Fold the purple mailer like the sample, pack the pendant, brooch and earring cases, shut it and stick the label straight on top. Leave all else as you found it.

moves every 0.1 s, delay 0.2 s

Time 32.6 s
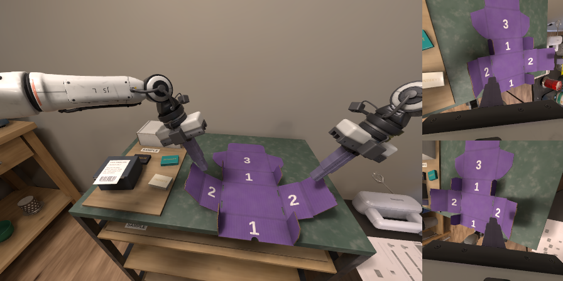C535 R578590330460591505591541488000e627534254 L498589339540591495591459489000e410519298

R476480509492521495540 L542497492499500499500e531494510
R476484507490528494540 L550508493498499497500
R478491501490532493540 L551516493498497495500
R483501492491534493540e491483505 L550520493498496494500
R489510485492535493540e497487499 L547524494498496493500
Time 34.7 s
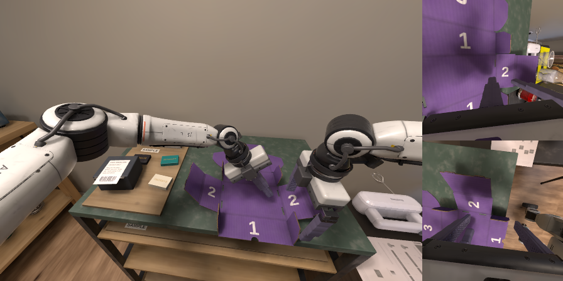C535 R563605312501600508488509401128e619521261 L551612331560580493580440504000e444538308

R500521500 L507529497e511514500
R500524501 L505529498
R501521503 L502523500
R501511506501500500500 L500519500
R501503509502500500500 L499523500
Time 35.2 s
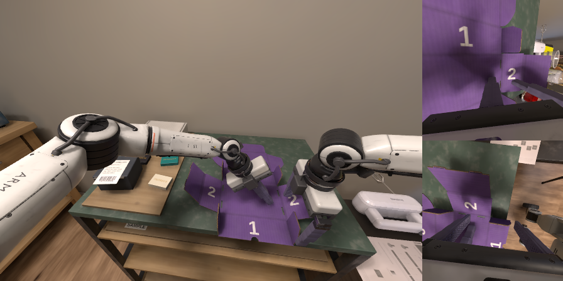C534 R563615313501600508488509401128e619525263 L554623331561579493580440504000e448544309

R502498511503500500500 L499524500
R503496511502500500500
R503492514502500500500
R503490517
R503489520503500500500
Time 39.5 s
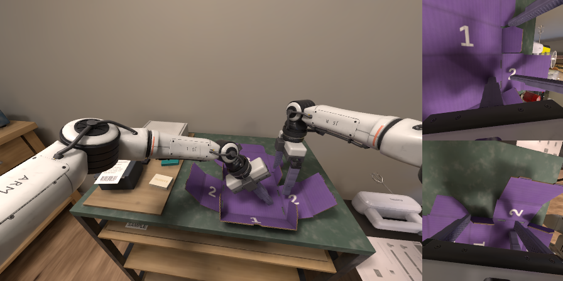C534 R568615350500600491487491401128e591537286 L554623332562578493578438504000e448545309

R499495484495500501500
R498495480494499501500 L499524500
R498496477e509491496
R498497475492499501500
R498500473491499501500
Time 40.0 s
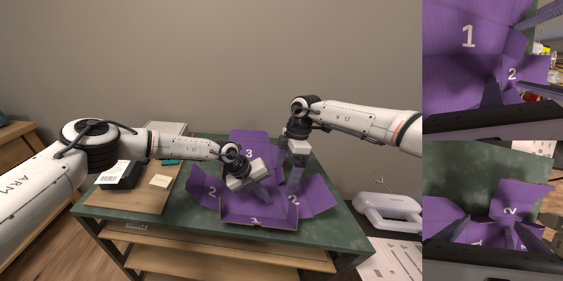C534 R567609346499600491487491401128e597531282 L554623331562578493578438504000e448545309

R498503472
R498507472
R498511473
R498514474495500501500
R499518477496500500500
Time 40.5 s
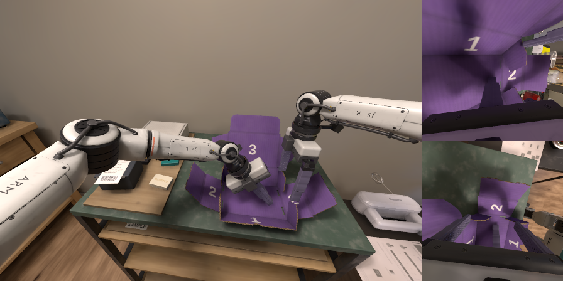C534 R566604335499599490487489401128e604527278 L554623332562578494578438504000e448545310

R500520481497499500500
R501521488499499500500
R501522495501499500500
R502523497
R503524501
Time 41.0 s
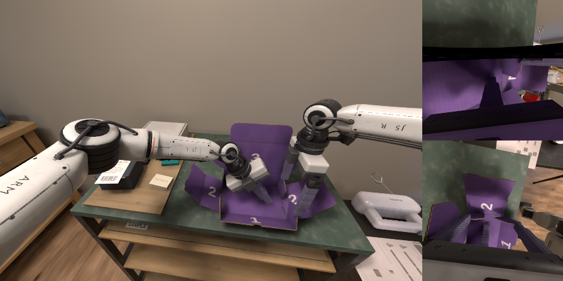C534 R565606327500600497487497401128e612526272 L554623332562578494578438503000e448545310

R503523505497500501500
R503523508497500503486
R504523512496499504500
R504524512496499503471 L498522500
R504526510496500503500 L493511500
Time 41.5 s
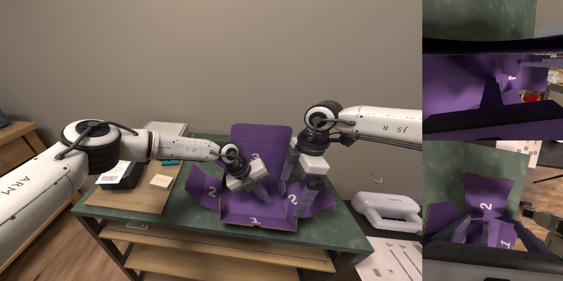C534 R565606329497600496487496401127e611527273 L555623333562578494578438503000e448546310

R504527510497500503460 L485497502
R504528509503500501480 L472478503
R504528505505500500484 L466458506500499502500
R503528500502500500500 L466451506501499502500e466461495
L463455506502499503500
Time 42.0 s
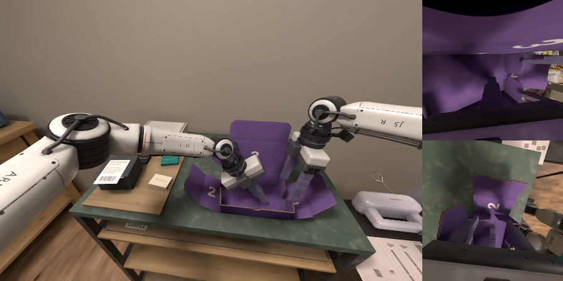C534 R565606334491600499487498401070e612528272 L546616332560580493580440504000e438537309

L457462508503499503500
R502525496497499499500 L452468509503499503500
L447477509502499503500
L444484510503500502500e456491480
L443487511503500502500
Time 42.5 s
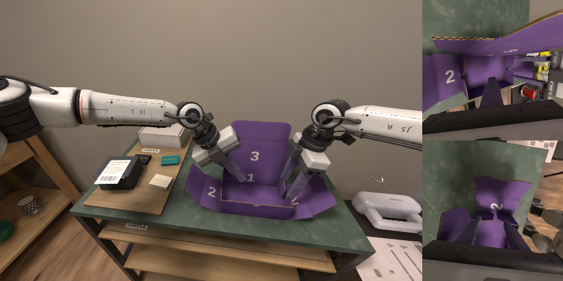C534 R565607335491600503487502401066e612529271 L522594335557582500582443503000e416523302

L443489511503499503500
L443498511503499503500
L443508512503499503500e465508476
L445519512502499503500e470511478
L451527511502499502500e475513480
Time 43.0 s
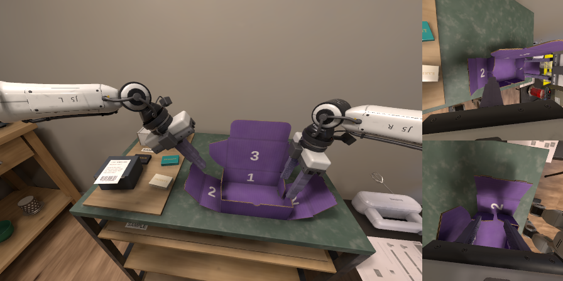C534 R565607335490599503487502401066e612528271 L490588340554584507584446500000e393524289

L469538508502499502500
L488544506
L498539503
L501528502500499501500
L501515503
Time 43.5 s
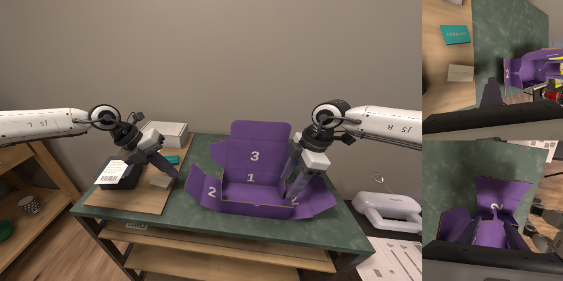C534 R565607335490599503487502401066e612529271 L472606343552585510586448500000e386532285

L502506502
hold
L501502502
hold
hold
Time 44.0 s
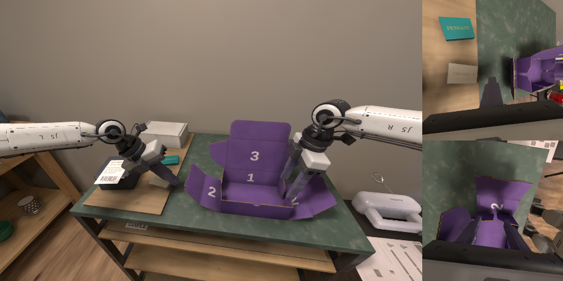C534 R565607335491599503487502401066e612529271 L472611343551585511586449500000e387533285

L501502503
L502503505
hold
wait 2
L519506500499500497500
L535509498499500494540
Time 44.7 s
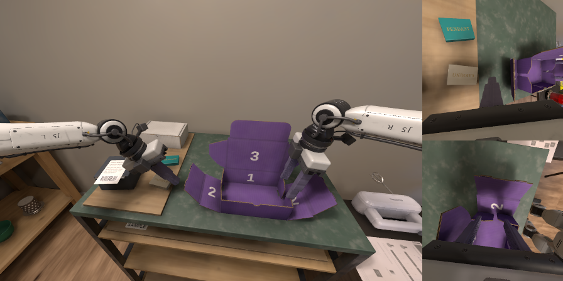C534 R565607335491599503487502401066e612529271 L472611344551585511586449500000e387533286

L533501497499501493540
L524489498500502492540e501500501
L526483498501502491536
L534482498501503492500
L539486498501503496500
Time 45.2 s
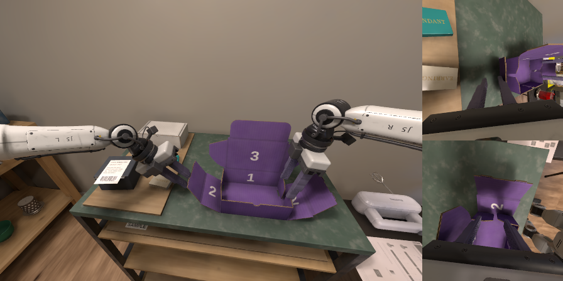C534 R566607335491600503487502401066e613529271 L490607341564576510577436498046e391535289

L540491499502503501500
L540496499503503505500e532482520
L536501499503503508500e538478520
L527504499502502510500
L519506500501500510500
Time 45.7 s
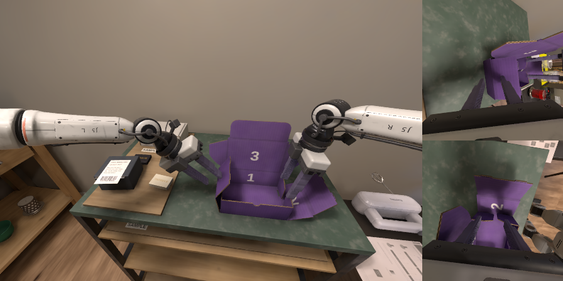C534 R565607335491600503487502401066e612529271 L509603340560579510580440491046e405528299

L512508501501500507500
L508510501500500504490
L505510502500500504500
L503509502500500506484
L501510502501500511500
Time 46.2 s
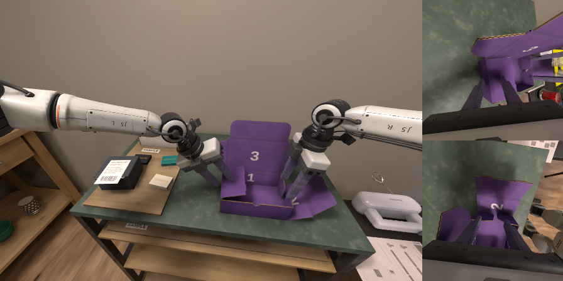C534 R565607335491600503487502401066e613529271 L515606339550586512586451489037e417523303

L501511502501500515497
L501512502501500518500
L501513502501500518500
L502516502502500517500
L502520502502500516505
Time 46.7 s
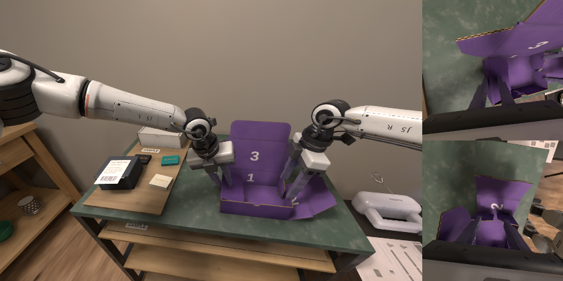C534 R565607335491600503487502401066e612529271 L515609339525596515597477488028e434516305

L502523502501500514500e539503501
L503523502500500511500e533506500
L502521501500500506500
L500516502500500502488
L498510503
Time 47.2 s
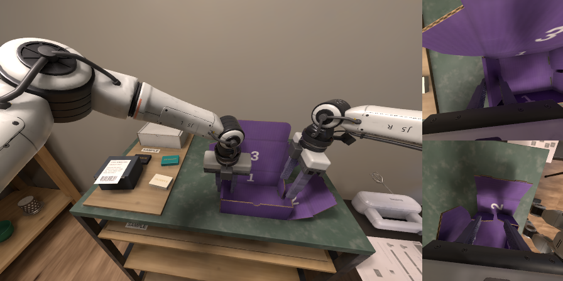C534 R565607335490599503487502401066e612528271 L515618339502598517599500488033e451516305

L495505504500500500482
L493502504
L493501503
L495502503
hold
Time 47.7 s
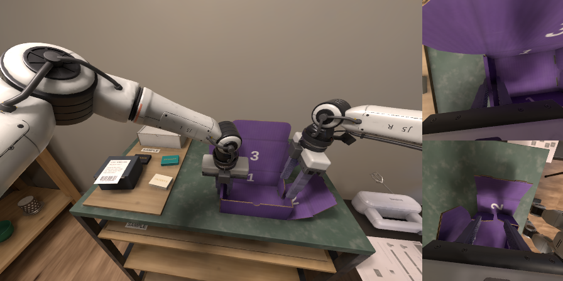C534 R565607335490599503487502401066e612528271 L513619339504598518599498488018e449517305

L497503503499500502491
R503524495 L497503503499500502491
L500503502500500502495
L500503502500500501495
L500504502
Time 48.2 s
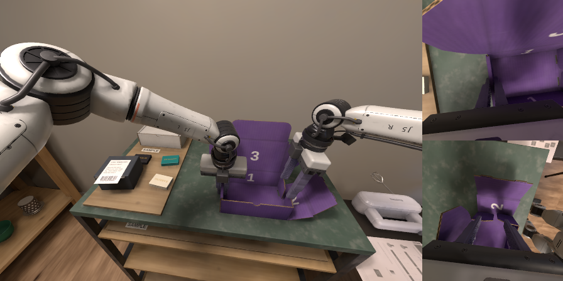C534 R565607335490599503487502401066e612528271 L513619339502598517599500488009e450517305

L500506502
L500510502
L500513502
L500517502
L500520502
L500523502
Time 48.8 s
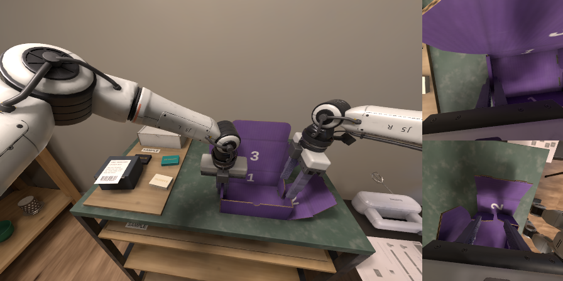C534 R565607335490599503487502401066e612529272 L513619340502598518599500488009e450517306

L500526502
L500527502e502517505
L500525501e501516505
hold
hold
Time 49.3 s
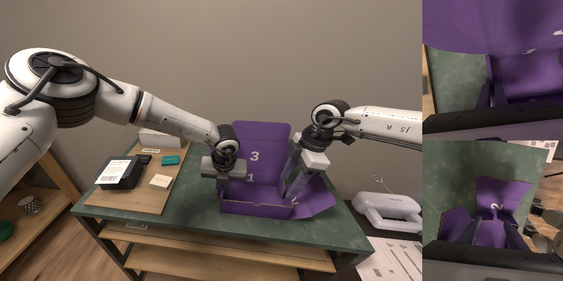C534 R565607335490599503487502401066e612529272 L513622340502598519599500488009e450519307

hold
R502514493 L500513501
R503502491496498499460 L500507502
R507486489499492501460e510491488 L500505502
R513471490504485504460e519488478
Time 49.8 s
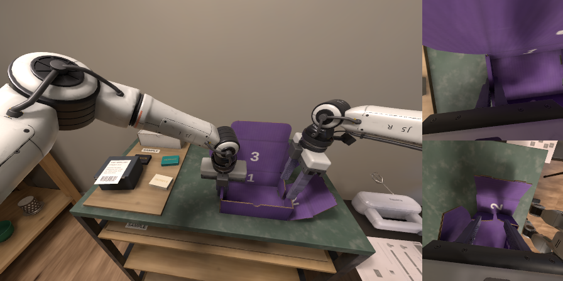C534 R566606333491600500488499401068e612528270 L512622339503598519599500487009e449519305

R525468492508478507460
R536476493510472508460
R543483495512469508464
R545489496513469507500
R545499496514470506500
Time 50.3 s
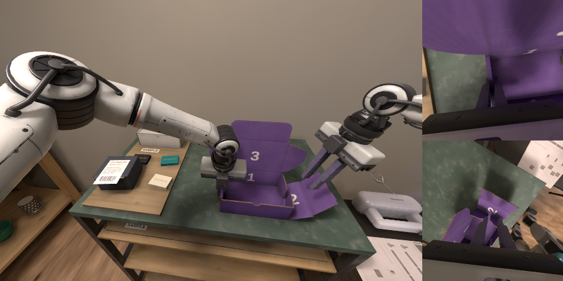C534 R581592328477597510531517406024e627528253 L512622340503598518599500488009e449519305

R545509498516470506500
R540520500518470505500
R532529501518472504500
R518535501515477502500e504514490
R506536502512483501500
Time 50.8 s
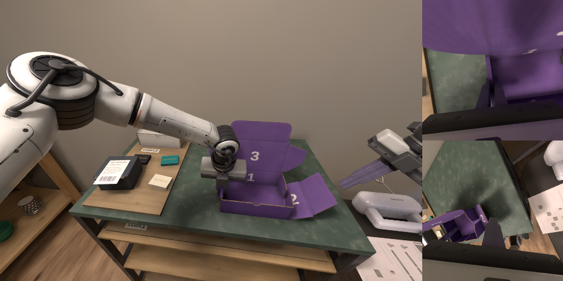C534 R603598327458588520570546446000e635538238 L512622340503598518599500488009e449519305

R500530502507491500500
R499522501
R499511501
hold
R500501500
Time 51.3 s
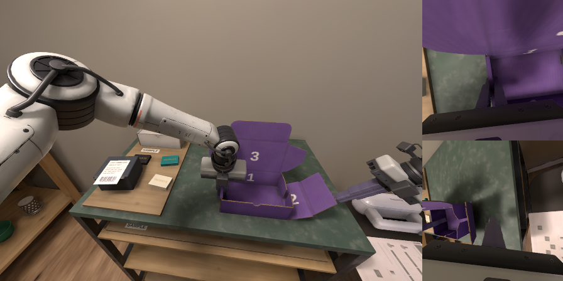C534 R604612327453585523577552463000e635543237 L512622340502598518599500488009e449519305

hold
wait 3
R499499499
hold
hold
hold
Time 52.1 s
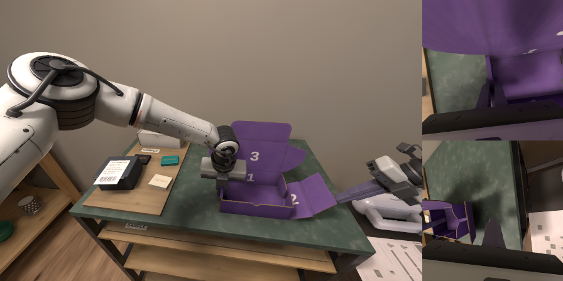C534 R604612327454585523577552463000e635543237 L512622340502598518599500488009e449519305

R481505504500500503500
R463507507501500506540
R467499504502498507540 L500505500
R478488500504496508540
R476483502505494508540
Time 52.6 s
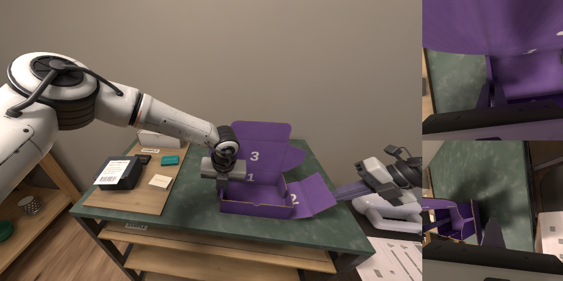C535 R593612328448582524574558465000e635544238 L512622340502598519599500488009e449519305

R468482506506492506540e498499506
R462484509507491502521e497494510
R461489509507492497500e495494514
R463495508505493493500
R466500507504493490500
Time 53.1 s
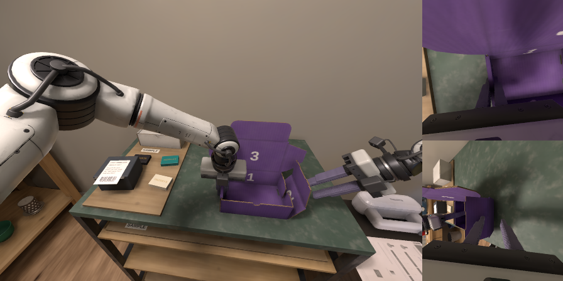C534 R574603331440576525575564484046e634543241 L512622340502598519599500488009e449519305

R474502506502496489500
R482504504500499489500
R489507502499500493500
R493510501499499496490
R496510500499500497500
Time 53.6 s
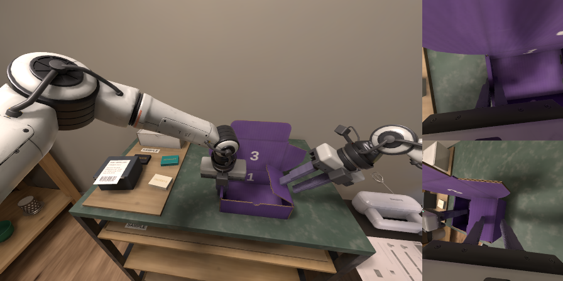C534 R563604333453585524585551489046e629539251 L512622340502598519599500488009e449519305

R498508500499500495484
R499508500498500490500
R500509500497500485487
R500509500497500482500
R499511500498500482500e481484523
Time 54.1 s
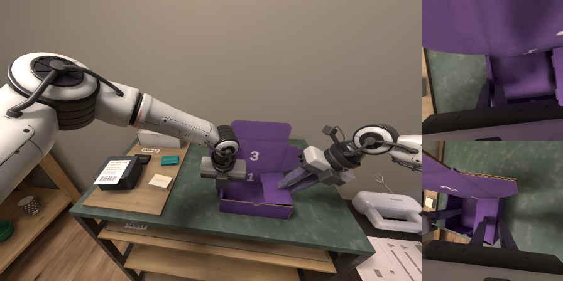C534 R562608333467592522592536488028e626536256 L512622340502598518599500488009e449519305

R499514501498500483500
R499518501497500485505
R499521501498500487500
R498522501499500489500
R499519500499500493500
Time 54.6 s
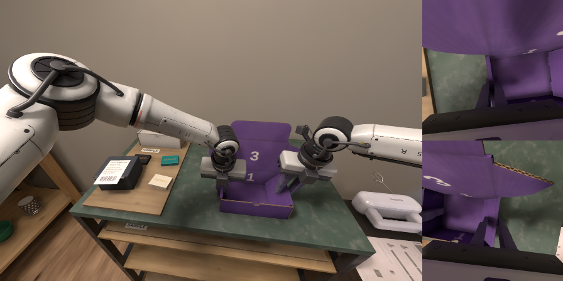C534 R562613333496598519599506488033e615530268 L512622340502598518599500488009e449519305

R501513500499500498488
R503509500
R506505500500500501481
R508501500500500500500
R508502500
